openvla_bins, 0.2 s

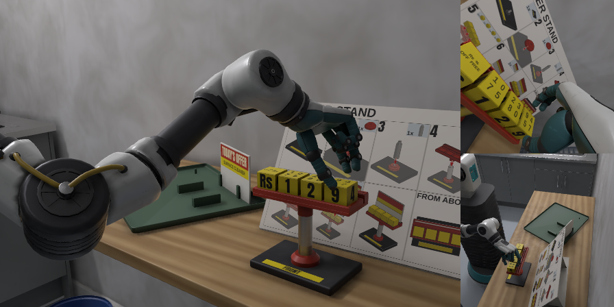R 181 31 780, 46 88 7, 61 -37 70, 52, tips 15 13 125, 24 80 126, 6 81 126, -10 40 65, -21 39 59. Base. Camera 424, -4 -97 -25

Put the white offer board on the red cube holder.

128 127 127 128 128 128 138 128 128 128 128 128 128 128 128 128 128 128 129 128 128 128 128 128 128
